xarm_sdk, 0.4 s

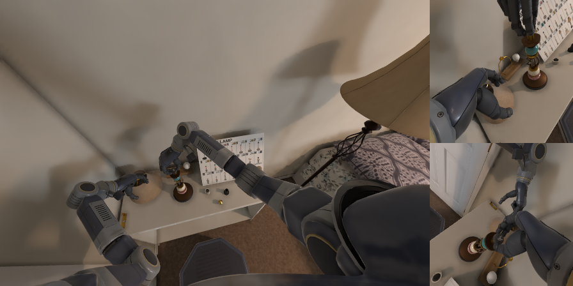R 481 101 294, 0 0 -100, -21 98 0, 20, tips 15 27 125, 24 62 125, 6 63 126, -10 41 57, -22 41 52. L 453 271 223, -9 -19 -98, -90 43 0, 64, tips 15 -7 125, 24 -87 126, 6 -86 125, -10 -40 66, -21 -39 60. Base. Camera 109 -17 901, 62 -15 -77, -23 -97 0
right.set_servo_cartesian([480.7, 100.5, 293.6, -179.8, -0.2, -167.9])
right.set_gripper_position(180)
right.move_thumb(14.8, 27.1, 124.6)
right.move_index(23.9, 62.1, 125.0)
right.move_middle(5.8, 62.6, 126.0)
right.move_ring(-10.0, 41.5, 57.0)
right.move_little(-21.7, 41.3, 51.6)
left.set_servo_cartesian([453.0, 270.7, 223.4, -179.8, -12.1, -115.4])
left.set_gripper_position(569)
left.move_thumb(15.4, -7.3, 124.7)
left.move_index(23.6, -86.6, 125.5)
left.move_middle(6.4, -86.4, 125.5)
left.move_ring(-9.6, -40.1, 65.8)
left.move_little(-20.9, -38.7, 59.9)
base.move(0.0, 0.0, 0.0)

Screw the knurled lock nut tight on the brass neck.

right.set_servo_cartesian([481.1, 100.6, 293.0, -179.7, -0.1, -211.0])
right.set_gripper_position(47)
right.move_thumb(16.8, 47.1, 118.6)
right.move_index(22.4, 52.9, 122.2)
right.move_middle(5.8, 51.6, 121.0)
right.move_ring(-10.0, 43.0, 55.5)
right.move_little(-21.5, 41.8, 51.0)
left.set_servo_cartesian([453.1, 270.7, 223.5, -179.8, -12.0, -115.4])
left.move_thumb(15.4, -7.5, 124.7)
left.move_index(23.6, -86.8, 125.6)
left.move_middle(6.3, -86.6, 125.5)
left.move_ring(-9.6, -40.2, 65.6)
left.move_little(-20.6, -38.6, 59.8)
base.move(0.2, -0.1, 0.0)
